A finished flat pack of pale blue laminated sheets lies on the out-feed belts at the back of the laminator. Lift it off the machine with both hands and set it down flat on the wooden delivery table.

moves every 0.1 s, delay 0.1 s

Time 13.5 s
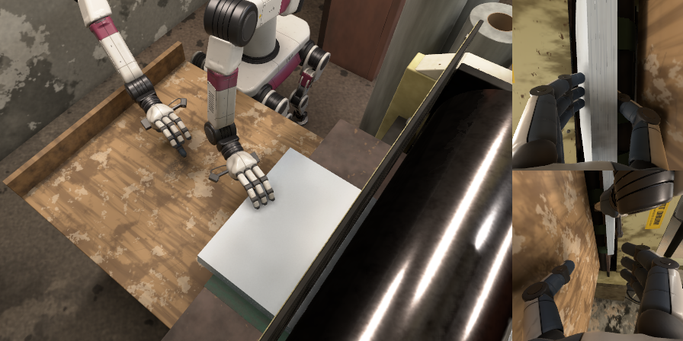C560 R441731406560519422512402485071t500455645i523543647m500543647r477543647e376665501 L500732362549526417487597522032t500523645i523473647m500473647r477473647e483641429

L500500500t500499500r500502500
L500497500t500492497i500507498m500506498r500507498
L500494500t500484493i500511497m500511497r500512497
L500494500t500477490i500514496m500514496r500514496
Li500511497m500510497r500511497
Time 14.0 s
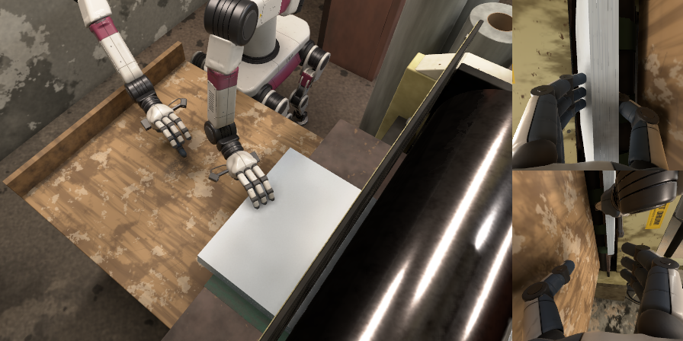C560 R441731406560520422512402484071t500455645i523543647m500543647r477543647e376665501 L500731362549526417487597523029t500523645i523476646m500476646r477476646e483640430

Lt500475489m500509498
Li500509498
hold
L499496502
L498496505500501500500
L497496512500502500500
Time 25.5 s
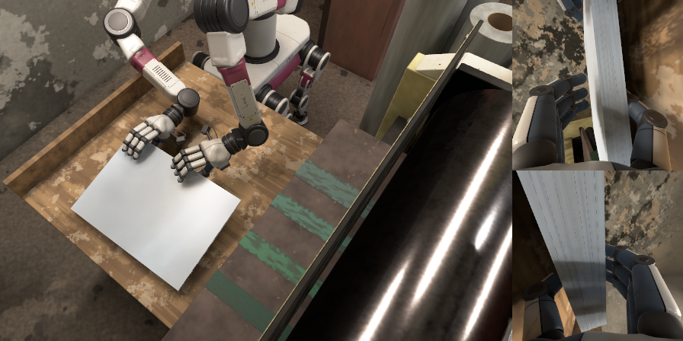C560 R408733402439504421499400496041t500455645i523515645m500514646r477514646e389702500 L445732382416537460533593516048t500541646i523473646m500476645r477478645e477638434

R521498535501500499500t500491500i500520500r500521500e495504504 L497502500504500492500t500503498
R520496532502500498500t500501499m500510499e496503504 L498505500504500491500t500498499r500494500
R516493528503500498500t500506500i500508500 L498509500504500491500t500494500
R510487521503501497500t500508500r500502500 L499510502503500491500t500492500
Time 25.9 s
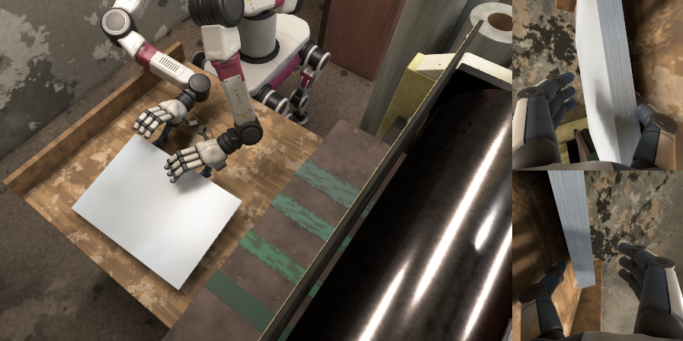C560 R416732416440507420498400494082t500442645i523540647m500542647r477542647e387704502 L444734382420547462542589520078t500554644i523457647m500457647r477458647e474636437

R506481515504501497500t500508500i500502500 L500510503503500492500t500490500m500499500r500499500
R502474509504500497500t500508500 L502508506503500494500t500489501
R500472507503500497500t500506500 L504506509502500495500t500488501
R499474504503500497500t500504500 L506503511
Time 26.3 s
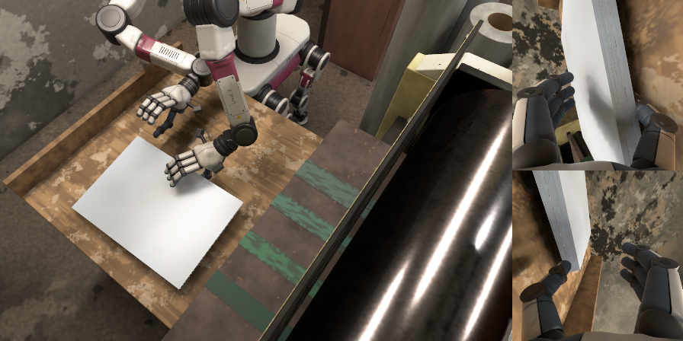C560 R419725423440514421493401488076t500450645i523544647m500544646r477544647e384700502 L444739383424555464549584523075t500549644i523456647m500457647r477457647e472637438

R499478503503500498500 L507500512t500494501
R499482502504500498500e496494500 L508498512
R500486502504500497500 L509498512
R500491501 L509498511t500498500
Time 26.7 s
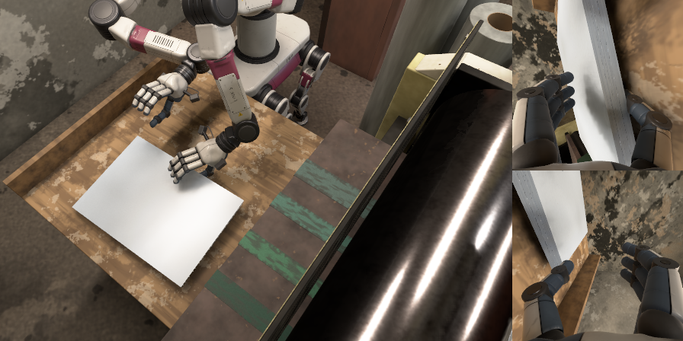C560 R418716424441520422490402483073t500454645i523544647m500544646r477544647e381696502 L446741387425556464551583524068t500543645i523456647m500456647r477456647e471637439

R500494500501500499500 L507498510t500499500
R500497500501500499500 L507498510
L507496511t500500499e497496505
L509491512500500501500t500501500
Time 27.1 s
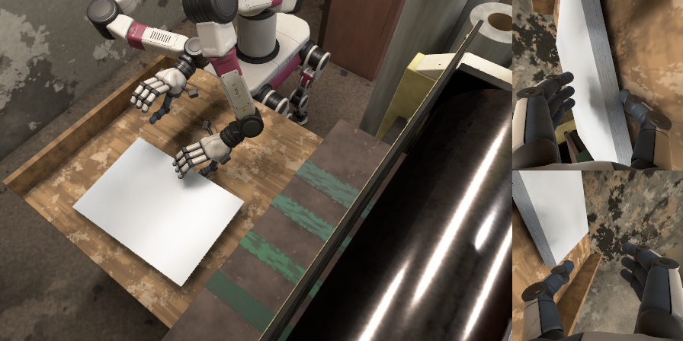C560 R418713424441524423487403480073t500454645i523544647m500544646r477544647e380695502 L449741391426557464551582524069t500543645i523456647m500456647r477456647e471636439

R500499500 L510486513499500503500t500502500
L510476513498500504500t500503500
L509469512498500505500
L507471508498500505500
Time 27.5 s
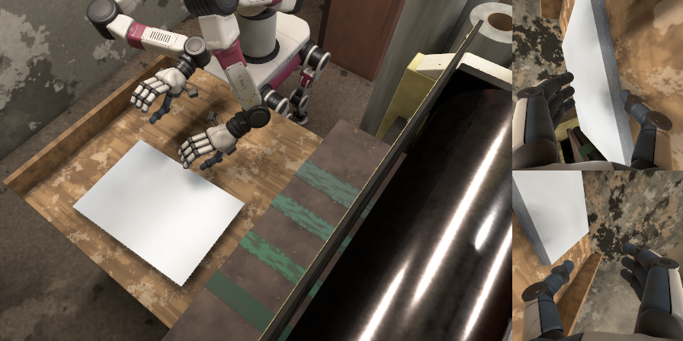C560 R418713424441524423487403480073t500454645i523544647m500544646r477544647e380695502 L453735396424554463549584523070t500544645i523456647m500456647r477456647e472631441

L505478504498500504500
L502488502
hold
L500499500500500501500
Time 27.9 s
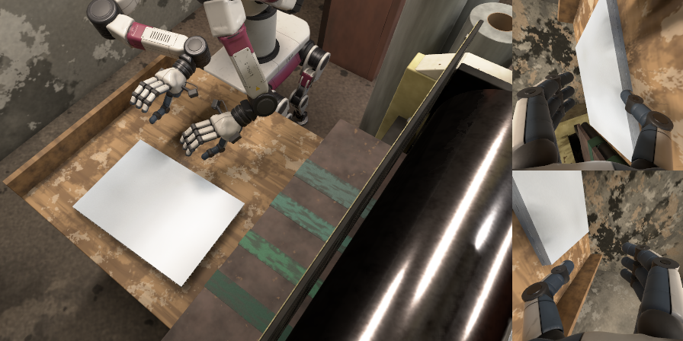C560 R418713424441524423487403480073t500454645i523544647m500544646r477544647e380695502 L455725399422549462544587521071t500545645i523456647m500456647r477456647e475625444

hold
hold
hold
hold
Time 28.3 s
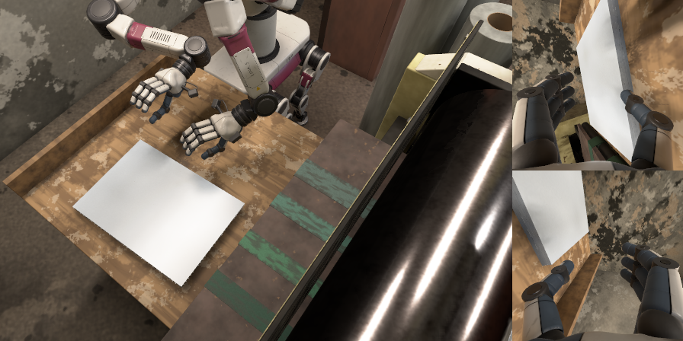C560 R418713424441524423487403480073t500454645i523544647m500544646r477544647e380695502 L455725399421548462543588521071t500545645i523456647m500456647r477456647e476625443

hold
hold
hold
hold
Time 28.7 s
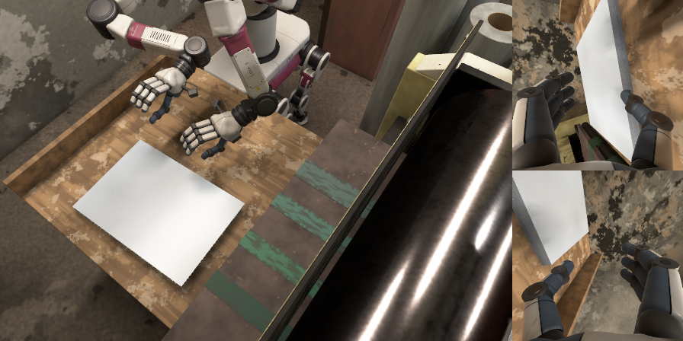C560 R418713424441524423487403480073t500454645i523544647m500544646r477544647e380695502 L455725399421548462543588521071t500545645i523456647m500456647r477456647e476625443

hold
hold
hold
hold
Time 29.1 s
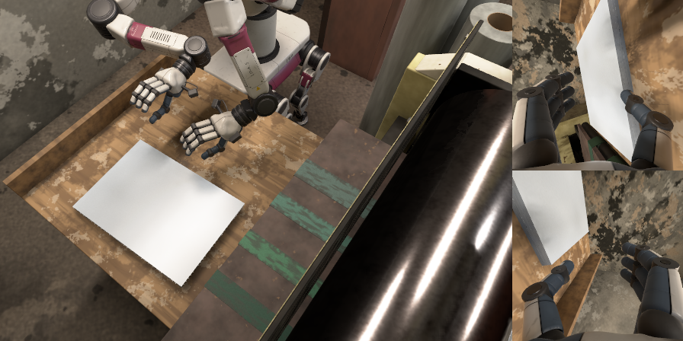C560 R418713424441524423487403480073t500454645i523544647m500544646r477544647e380695502 L455725399421548462543588521071t500545645i523456647m500456647r477456647e476625443

done
